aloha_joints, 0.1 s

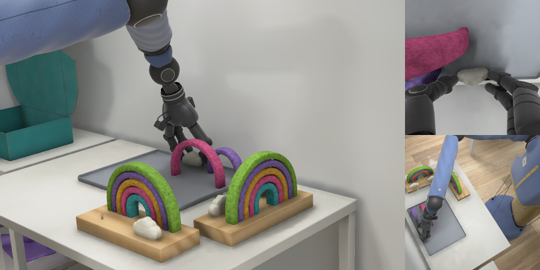R joints 101 -5 -113 75 -57 0 63, 877 288 838, 31 17 -94, -35 94 6, 60, tips 0 -42 176, 15 41 178, -15 39 178. Torso joints 610. Camera 280 -1357 1389, 34 90 -27, 93 -37 -6
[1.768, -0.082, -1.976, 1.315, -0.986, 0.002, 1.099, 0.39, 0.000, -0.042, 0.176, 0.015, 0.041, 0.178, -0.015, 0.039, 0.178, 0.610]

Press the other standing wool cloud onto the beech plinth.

[1.782, -0.077, -1.964, 1.321, -0.999, 0.010, 1.100, 0.29, 0.000, -0.040, 0.176, 0.015, 0.038, 0.178, -0.015, 0.037, 0.178, 0.610]
